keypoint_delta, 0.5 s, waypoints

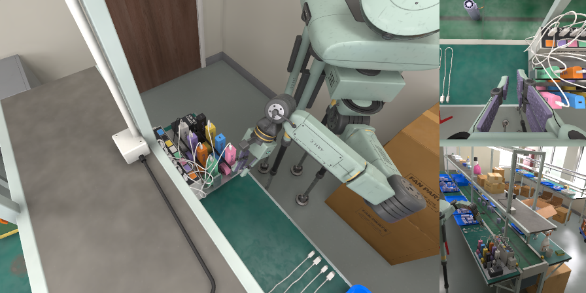R 76 661 373, -35 90 -24, -58 -2 81, 16. Base. Camera 928, 0 82 57, 100 0 0

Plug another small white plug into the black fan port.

R632574373543518529543518529 B500500500
